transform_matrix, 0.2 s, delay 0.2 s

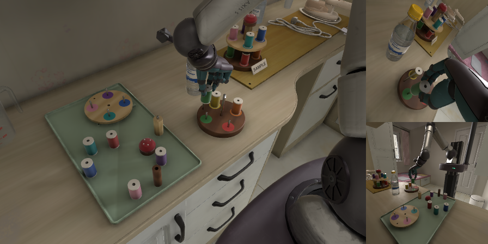R 494 -173 143, 0 0 -100, 26 -96 0, 20, tips 15 28 124, 24 64 125, 7 62 126, -10 42 56, -22 42 51. Base. Camera 80 247 613, 54 -43 -72, -61 -79 2
matrix: 0.965 0.262 -0.001 0.494 0.262 -0.965 0.002 -0.173 -0.001 -0.002 -1.000 0.143; gripper: 0.020; thumb: 0.015 0.028 0.124; index: 0.024 0.064 0.125; middle: 0.007 0.062 0.126; ring: -0.010 0.042 0.056; little: -0.022 0.042 0.051
base: 0.000 0.000 0.000

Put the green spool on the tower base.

matrix: 0.965 0.261 -0.001 0.492 0.261 -0.965 -0.001 -0.177 -0.001 0.001 -1.000 0.104; gripper: 0.005; thumb: 0.017 0.045 0.119; index: 0.023 0.054 0.122; middle: 0.006 0.055 0.122; little: -0.021 0.041 0.051
